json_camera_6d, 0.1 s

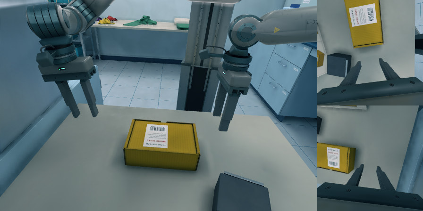R -228 21 546, 10 84 54, -99 5 11, 50. L 193 44 552, -5 87 49, 6 -49 87, 70. Base. Camera 488, 4 -84 -55
{"right": {"position": [-0.228, 0.021, 0.546], "rotation": [-0.066, 0.545, -0.836, -0.993, 0.048, 0.110], "gripper": 0.050}, "left": {"position": [0.193, 0.044, 0.552], "rotation": [-0.997, -0.075, 0.024, 0.058, -0.492, 0.869], "gripper": 0.070}, "base": [0.000, 0.000, 0.000]}

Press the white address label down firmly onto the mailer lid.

{"right": {"position": [-0.227, 0.021, 0.546], "rotation": [-0.066, 0.545, -0.836, -0.993, 0.047, 0.109], "gripper": 0.050}, "left": {"position": [0.248, 0.045, 0.547], "rotation": [-0.997, -0.072, 0.027, 0.059, -0.495, 0.867], "gripper": 0.070}, "base": [0.000, 0.000, 0.000]}
